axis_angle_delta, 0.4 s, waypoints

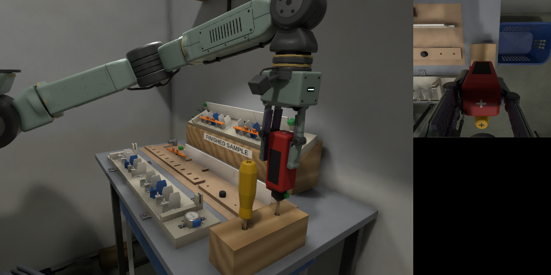R 647 -434 195, -1 2 -100, -9 -100 -1, 41. Base. Camera 276 -690 339, 59 76 -26, 79 -61 1

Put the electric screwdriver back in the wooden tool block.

position: 0.0 0.0 -1.1; gripper: 3.0
base: 0.0 0.0 0.0
